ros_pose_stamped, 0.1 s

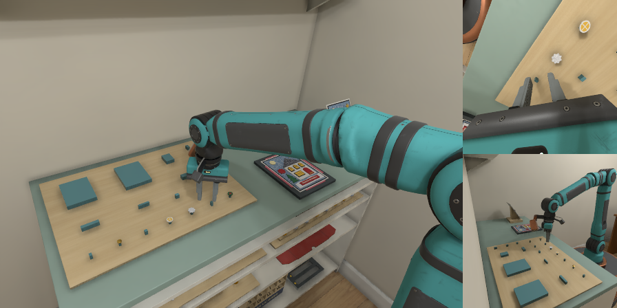R 606 -170 841, 0 -1 -100, 87 48 -1, 32. Camera 247 365 1417, 40 -73 -55, -85 -52 8
pose: {position: {x: 0.6062, y: -0.1702, z: 0.8410}, orientation: {x: 0.508, y: 0.862, z: -0.003, w: 0.000}}
gripper: {position: 0.0320}

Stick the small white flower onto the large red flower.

pose: {position: {x: 0.6260, y: -0.1326, z: 0.8367}, orientation: {x: 0.545, y: 0.839, z: 0.000, w: 0.002}}
